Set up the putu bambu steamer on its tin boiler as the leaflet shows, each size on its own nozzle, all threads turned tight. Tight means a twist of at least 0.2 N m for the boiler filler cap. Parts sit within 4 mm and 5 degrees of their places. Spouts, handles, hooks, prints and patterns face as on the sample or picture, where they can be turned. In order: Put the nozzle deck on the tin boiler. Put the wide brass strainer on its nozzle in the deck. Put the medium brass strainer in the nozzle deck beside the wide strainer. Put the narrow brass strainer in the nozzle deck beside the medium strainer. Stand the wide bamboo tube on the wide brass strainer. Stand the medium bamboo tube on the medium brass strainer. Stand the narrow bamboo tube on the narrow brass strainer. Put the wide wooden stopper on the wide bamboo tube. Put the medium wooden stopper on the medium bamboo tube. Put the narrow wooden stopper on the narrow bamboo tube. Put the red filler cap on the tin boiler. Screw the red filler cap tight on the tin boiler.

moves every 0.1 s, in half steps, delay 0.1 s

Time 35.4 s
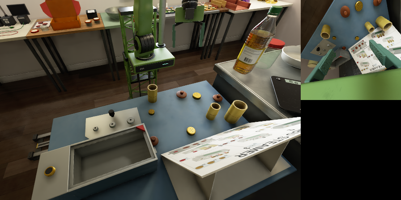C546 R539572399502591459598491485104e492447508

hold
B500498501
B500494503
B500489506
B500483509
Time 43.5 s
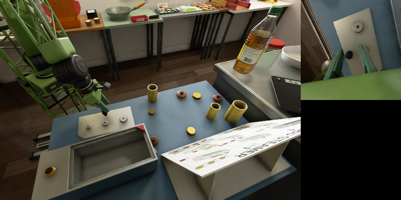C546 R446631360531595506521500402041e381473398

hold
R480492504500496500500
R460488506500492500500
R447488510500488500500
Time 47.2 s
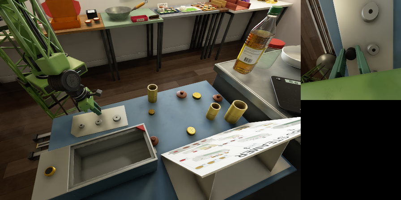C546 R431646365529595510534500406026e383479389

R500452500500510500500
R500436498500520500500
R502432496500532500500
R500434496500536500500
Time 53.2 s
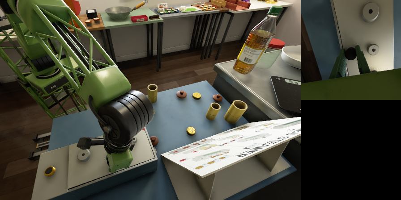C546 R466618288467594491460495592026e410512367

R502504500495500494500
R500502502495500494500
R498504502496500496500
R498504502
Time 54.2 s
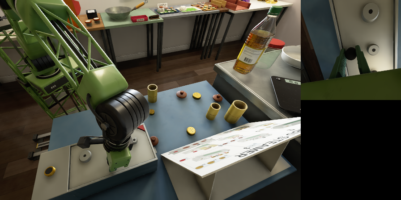C546 R466620288471595488460500592026e409509368

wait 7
R500500498500500500515
hold
R500500500
hold
R502494502
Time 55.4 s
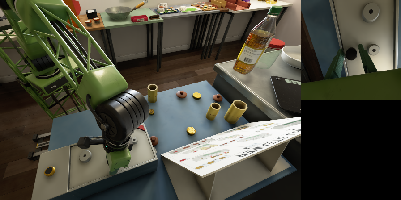C546 R466620288471595488460500592041e409510368

R506474503
R513456507500498500500
R520456516500494500500
R531470529498488500500
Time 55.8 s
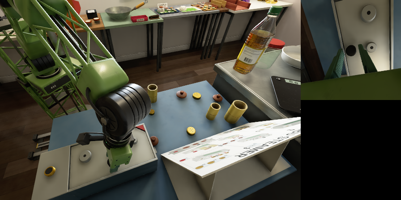C546 R467615289471595487460500592041e408508370

R548488549496476500500
R559500566496468498505
R562506568496466498500
R557508564494464501510
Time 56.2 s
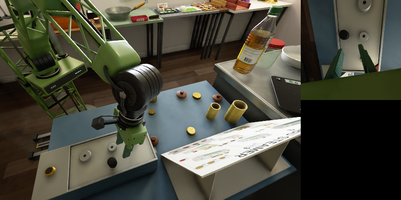C546 R477611299474595481445502584041e412504378

R555510562494462501500
R555508560496464498515
R552508555496464498500
R550510553496464500505
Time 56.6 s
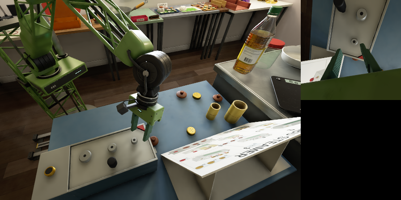C546 R489613313481594471424505565056e416501389

R548508553496464500500
R548508551496464498500
R548508551496464498500
R548510551496464498500
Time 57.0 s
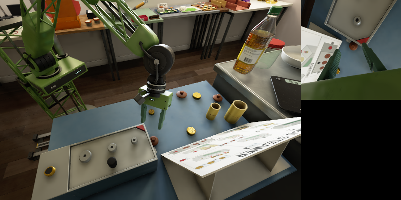C546 R500615324490593463409507541061e419499398

R546508549496464498500
R546508549496462500500
R546508549494462501500
R546508551496464498500
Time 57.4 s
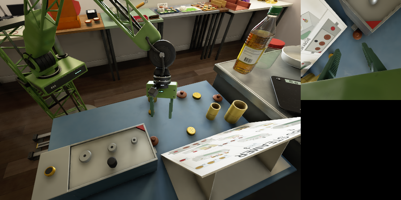C546 R511617335502591459401508514061e422498405

R544508552496464498500
R546508549496464498500
R548508551496464500500
R546508551496464500500
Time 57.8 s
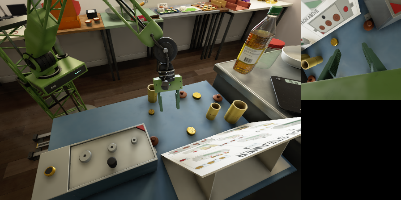C546 R521619347514590458401509486061e424497412

R546510553496464498500
R546510553496464498500
R546510553496464498500
R548510555494464499500
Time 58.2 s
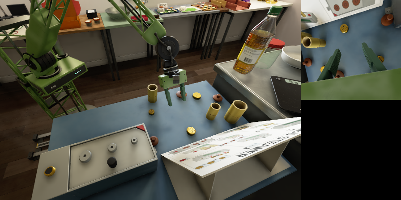C546 R531621358525588460409508459061e427498417

R548510557494462501500
R549512559496462500500
R549512559496464498500
R551512561496464498500
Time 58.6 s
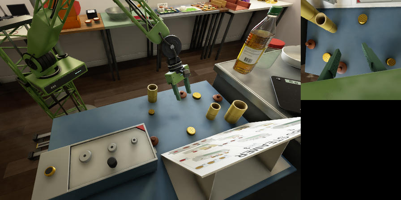C546 R542623371536587465425505435061e431499422

R555514566496464500500
R555516566496464500500
R556518570496464498500
R553522567498466498500
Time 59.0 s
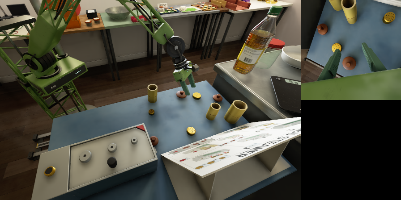C546 R554626385544586473445502416061e436503427

R544528552498472498500
R532532535498480498500
R524538516498484500500
R516540500498488500500
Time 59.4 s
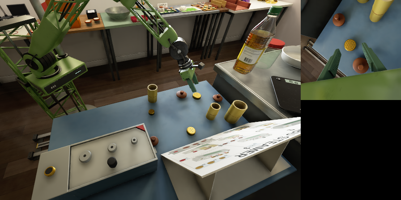C546 R564632397550585481464501407061e442509430

R506524497
R500506500
hold
hold
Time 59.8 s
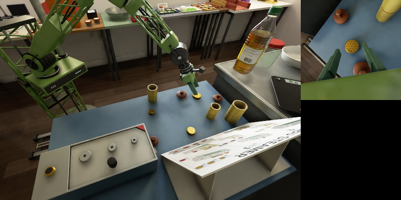C546 R566637397551584483469500405061e445513429

R508518497
R517536494
R521544494
R516536496
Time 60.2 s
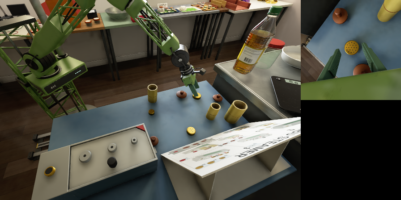C546 R568641396551585483469500405061e447516428

R512526497
R508518497
hold
R500502500
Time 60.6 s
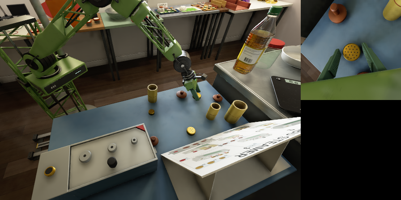C546 R570647395551585483469500405061e451521427

R500500500500500500460
R500500500500500500460
R500500500500500500460
R500500500500500500460
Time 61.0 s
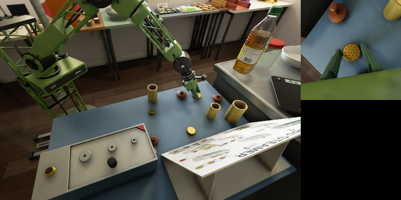C546 R570648395551585483469500405048e451521427

R500502500500500500490
R500500500500500500490
R500500500500500500490
hold
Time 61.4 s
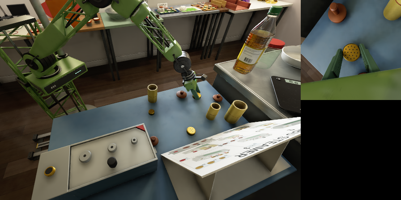C546 R570648395551585483469500405047e451521427

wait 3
R496482496
R489464491
R463460478500504500500
R440472462500508500500
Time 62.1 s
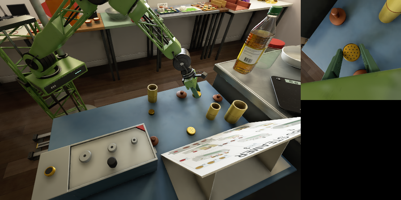C546 R568643394551584483469500405047e449519427

R422472450500512500500
R414472445500514502500
R409474443500514502500
R411474441500514500500
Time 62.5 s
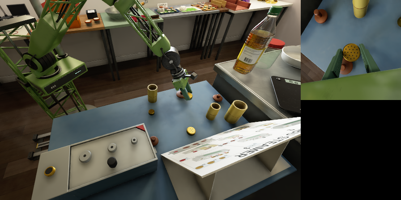C546 R551637383549584479460500408047e439508423

R411474441500516500500
R409474443500518502500
R411474443500518502500
R411474439500518502500
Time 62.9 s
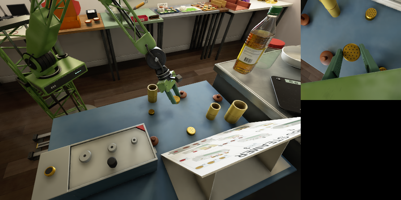C546 R531631370546584473449500414047e427497417

R411476437500518500500
R413474437500520500500
R415474437500520502500
R415474435500520502500
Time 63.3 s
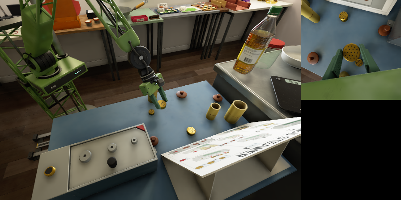C546 R511625357542585467437501422047e415488412

R416474433500520500500
R418474432498520500500
R418474432498520502500
R420472428500520502500
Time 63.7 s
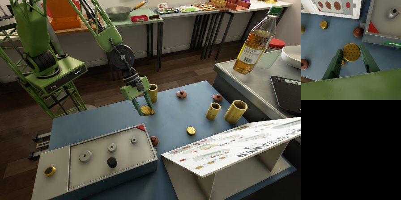C546 R493620342536584461426500432047e403482408

R422472426500520500500
R424472426500520500500
R424472426500518502500
R425474424500518502500
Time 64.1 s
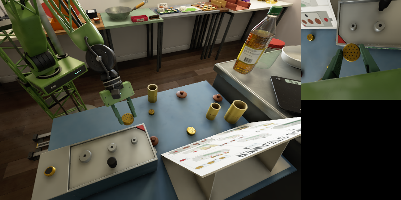C546 R475613326530585456417500444047e392477402

R427474423500518500500
R425472424498518500500
R425476422498516500500
R427480423500514500500
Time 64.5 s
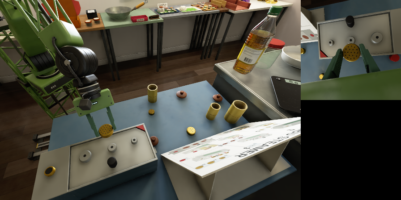C546 R459607309524585452411500455047e383475397

R434488429500512500500
R443498440500510500500
R464518462498508502500
R480536480498508502500
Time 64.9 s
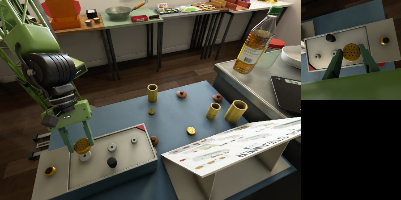C546 R445606294520585451407500463047e376474390

R493544493
R498538496500504500500
R502522500
R502508502
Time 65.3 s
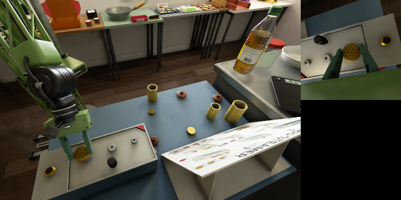C546 R443614293517585450406499467047e378478385

hold
hold
R500508502
R500516502502500500500
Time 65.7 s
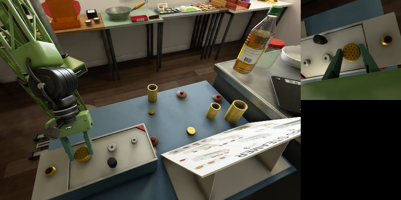C546 R443615293517585450406499467047e379479385

R500518500
R498516500
R498514500
R500512500
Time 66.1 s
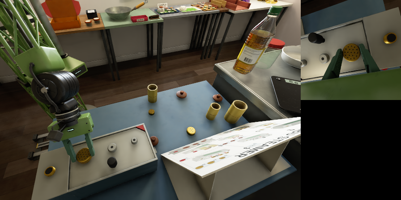C546 R443619293517585450406500467047e380480384

R500510500
R500506500
R500504500
hold
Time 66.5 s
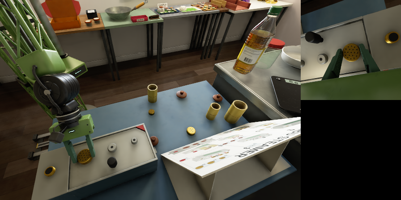C546 R443620293517585450406500467047e381481383

hold
R500504500500500500514
hold
hold
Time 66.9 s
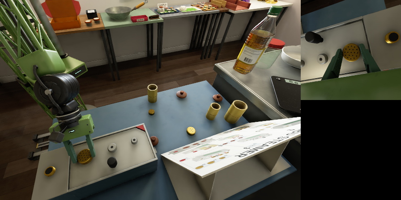C546 R443621293517585450406500467052e381481383

hold
R500486504
R497462510500498500500
R500444516
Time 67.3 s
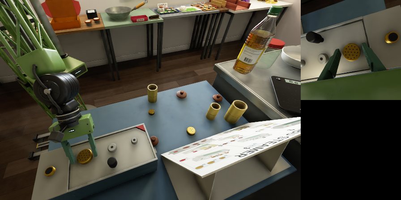C546 R443619293517585450406500467061e381480383

R508444517500498500500
R532462521500496500500
R564478531500494500500
R587494539500492500496
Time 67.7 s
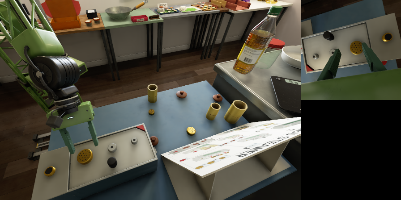C546 R448608298519585450407500464061e377475390

R597506544500490500500
R599510544498490498496
R601512545498490498500
R601514545498490498500
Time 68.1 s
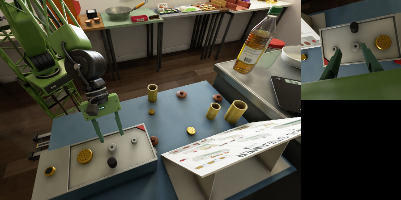C546 R467609306522584451409500459055e388478394

R601516543500488498500
R601518543500488498500
R601518543498488498500
R601518545498488498500
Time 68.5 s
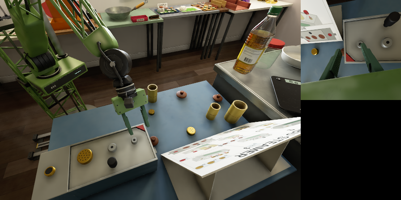C546 R492613317527584453413500450055e400485397

R601518543498488498500
R601522541500488498500
R601522543500488498500
R599524544498488498500
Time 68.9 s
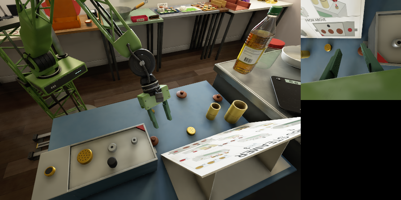C546 R514617327532583455418500443055e413492401

R599524544498488498500
R595528540500490498500
R586532535500492500500
R569538529498494500500
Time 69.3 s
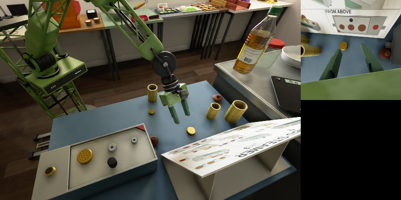C546 R536623336536583457423500436055e427502404

R544546515498494498500
R525552503
R513552493500496498500
R509540493
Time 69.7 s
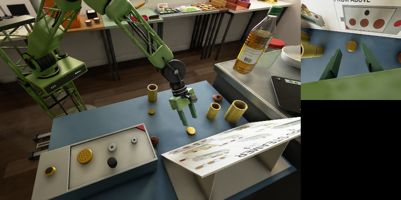C546 R545634339538582457425500434055e436512404

R504518496
hold
hold
hold
R505516493
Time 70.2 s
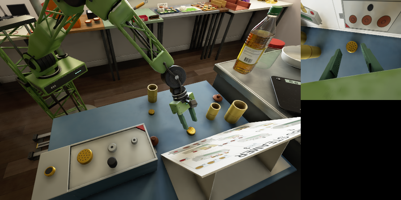C546 R545638338538582458426500433055e438515403

R513534487
R514544484
R513534487
R509524489
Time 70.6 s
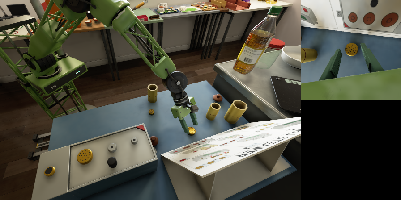C546 R548644335538582458426500433055e441520401

R505518493
R502506498
hold
R500502500500500500460
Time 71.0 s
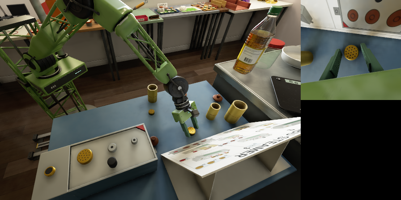C546 R549648334538582458426500433055e443524399

R500500500500500500460
R500500500500500500460
R500500500500500500460
R500502500500500500490
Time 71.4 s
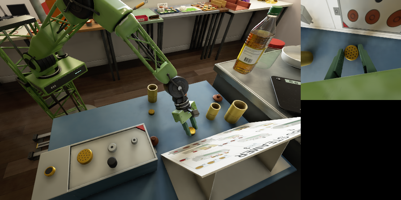C546 R549648334538582458426500433040e443524399

R500502500500500500490
R500502500500500500490
hold
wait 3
R500474500
